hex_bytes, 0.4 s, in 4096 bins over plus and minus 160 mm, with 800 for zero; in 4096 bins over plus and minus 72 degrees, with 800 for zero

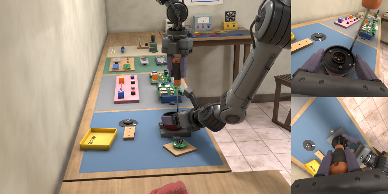R 97 338 1186, 0 100 -2, 90 -1 -44, 33. L 87 486 1154, -48 32 82, 86 -1 51, 81. Base. Camera 544, -1 33 94, 100 4 0

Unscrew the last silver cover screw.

8018058708127F9AB2CA58008008008008008003BF800800800
